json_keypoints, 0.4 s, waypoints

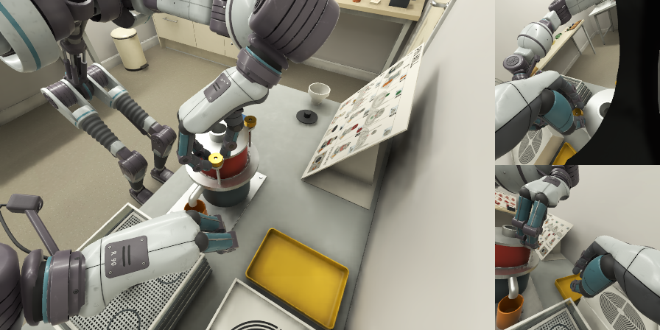R 857 -356 180, 15 46 -88, 69 58 43, 15, tips 21 40 153, 30 76 154, 6 75 154. L 782 -224 218, 0 -1 -100, 57 82 -1, 18, tips 24 -38 152, 35 -72 153, 9 -79 154. Base. Camera 978 -443 540, -31 55 -77, 87 50 1
{"right": {"points": [838.6, -411.6, 285.4, 844.7, -366.6, 172.9, 868.7, -346.3, 187.7], "thumb": [21.4, 40.3, 153.4], "index": [29.7, 75.6, 154.2], "middle": [6.0, 75.3, 154.1]}, "left": {"points": [782.7, -223.0, 338.3, 793.3, -208.7, 218.1, 771.7, -239.6, 218.4], "thumb": [23.5, -37.9, 152.3], "index": [34.5, -72.5, 153.1], "middle": [9.2, -79.5, 153.6]}, "base": [0.0, 0.0, 0.000]}

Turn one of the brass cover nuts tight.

{"right": {"points": [838.7, -412.4, 285.0, 844.7, -367.3, 172.6, 868.8, -347.0, 187.4], "thumb": [21.6, 40.3, 153.4], "index": [29.7, 75.5, 153.9], "middle": [6.0, 75.6, 154.4]}, "left": {"points": [782.7, -225.0, 338.6, 795.3, -205.3, 218.4, 769.7, -246.7, 218.8], "thumb": [21.7, -32.4, 152.0], "index": [34.6, -82.4, 153.3], "middle": [9.2, -87.2, 153.6]}, "base": [0.0, -0.3, 0.000]}
